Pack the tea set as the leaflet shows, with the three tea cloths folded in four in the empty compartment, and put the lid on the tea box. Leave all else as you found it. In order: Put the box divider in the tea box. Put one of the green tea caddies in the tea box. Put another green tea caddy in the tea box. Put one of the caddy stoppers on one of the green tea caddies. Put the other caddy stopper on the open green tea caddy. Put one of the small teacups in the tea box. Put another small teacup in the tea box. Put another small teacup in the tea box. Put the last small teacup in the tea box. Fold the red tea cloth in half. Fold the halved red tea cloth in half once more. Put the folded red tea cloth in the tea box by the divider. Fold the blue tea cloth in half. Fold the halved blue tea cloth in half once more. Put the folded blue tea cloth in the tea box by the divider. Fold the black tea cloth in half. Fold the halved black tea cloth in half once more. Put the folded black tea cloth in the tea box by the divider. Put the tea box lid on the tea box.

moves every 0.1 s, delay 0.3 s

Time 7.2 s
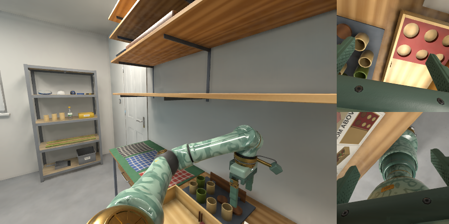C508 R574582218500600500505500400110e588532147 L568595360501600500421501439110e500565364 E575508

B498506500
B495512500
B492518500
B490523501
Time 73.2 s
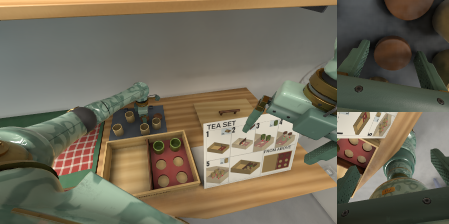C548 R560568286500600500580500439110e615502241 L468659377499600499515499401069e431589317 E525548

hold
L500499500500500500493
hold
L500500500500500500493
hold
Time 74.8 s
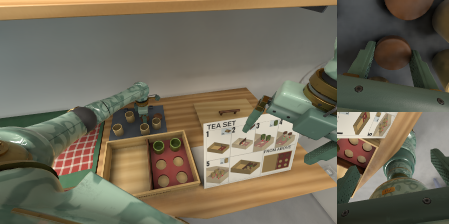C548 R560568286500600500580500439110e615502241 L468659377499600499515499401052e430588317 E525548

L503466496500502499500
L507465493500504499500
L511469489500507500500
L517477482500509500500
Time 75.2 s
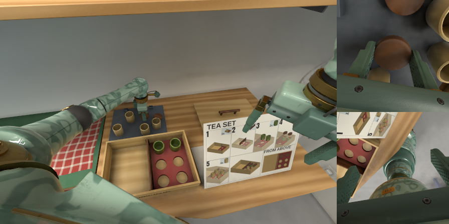C548 R560568286500600500580500439110e615502241 L469649376500600500514500401052e426586318 E525548

L522485476499511500500
L526493472499512500500
L529497470500513500500
L530500468500513500500
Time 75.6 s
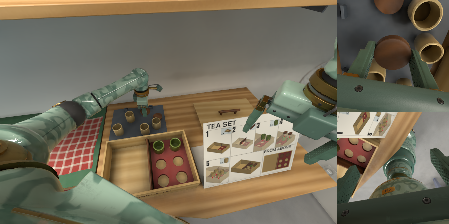C548 R560568286500600500580500439110e615502241 L474637370500600501503501400052e423583318 E525548

L530500468499513499500e511509497
L530499468499513499500e513509497
L530499468500514500500e514508499
L530499468500514500500e516507500
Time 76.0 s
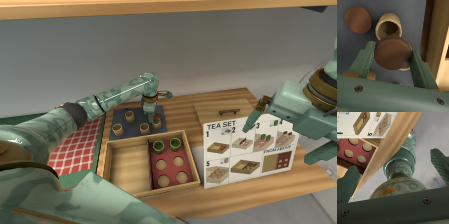C548 R560568286500600500580500439110e615502241 L486636358500600501484501401052e426586317 E525548

L530499469499513500500
L528500470499512500500
L525503473500512500500
L521507477500511500500
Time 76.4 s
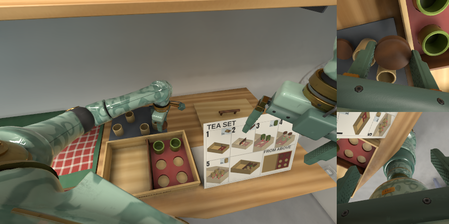C548 R560569286500600500580500439110e615502241 L499636344501600500465501406052e433589317 E525548

L516510482500509500500
L511512488500506499500
L507512492500504499500
L505510495500502500500
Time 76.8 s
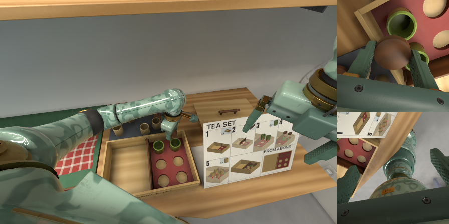C548 R560569286500600500580500439110e615502241 L509638333500600500450500414052e439592316 E525548

L503506497500502500500
L501502498
L500500499
hold
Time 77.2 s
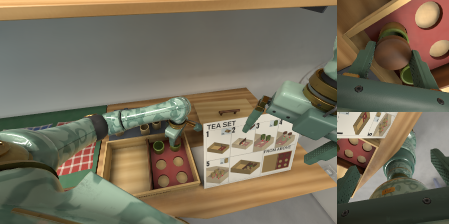C548 R560569286500600500580500439110e615502241 L512643331500600500445500416052e441595314 E525548

hold
L500502500
L499504500500500501500
L499506500
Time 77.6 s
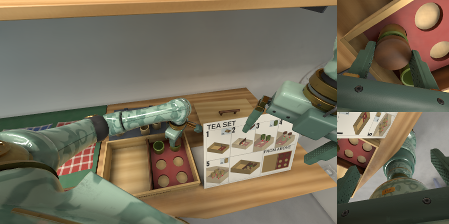C548 R560569286500600500580500439110e615502241 L512644330501600500444500417052e441595314 E525548

L499506500
L499505500
L499503500
L500503500
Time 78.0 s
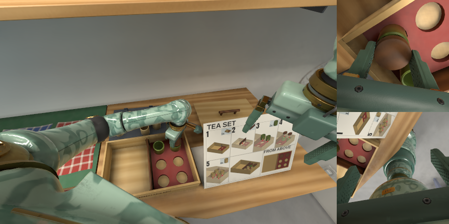C548 R560569286500600500580500439110e615502241 L512646330500600500445500417052e441596313 E525548

L500503500
L500504500
L500505500
L500505500e501505495
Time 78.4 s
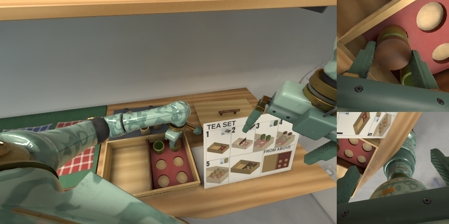C548 R560569286500600500580500439110e615502241 L512647331500600500444500417052e441596313 E525548

L499506500
hold
hold
L499506499
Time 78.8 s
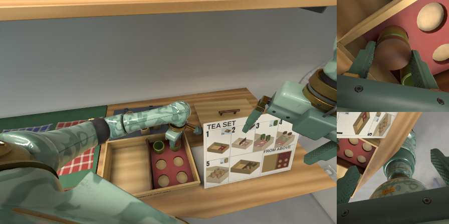C548 R560569286500600500580500439110e615502241 L512647331500600500444500417052e442597312 E525548

L499507499
L499508499
L499509500
L499509500
L499509500
hold
